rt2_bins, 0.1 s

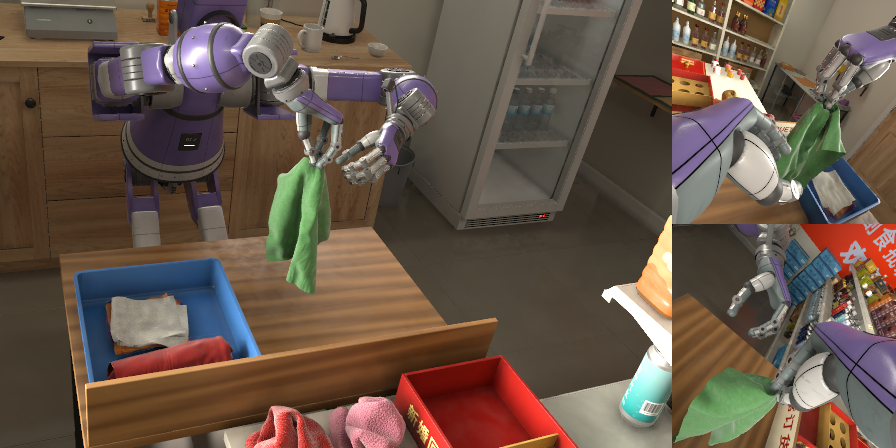R 600 92 363, 19 0 -98, 1 100 0, 0, tips 11 43 124, 23 50 126, 4 51 126, -12 47 121. L 520 199 302, -9 -85 -52, -99 14 -6, 34, tips 15 -22 125, 21 -71 125, 4 -71 125, -12 -72 122. Base. Camera 1634 -404 927, -75 41 -52, 39 91 16

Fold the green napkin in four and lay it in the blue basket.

0 128 128 128 128 128 128 255 128 128 128 128 128 128 128 128 128 128 128 128 131 127 129 119 138 134 166 128 128 128 128 128 128 128 128 128 128 128 128 128 128 128
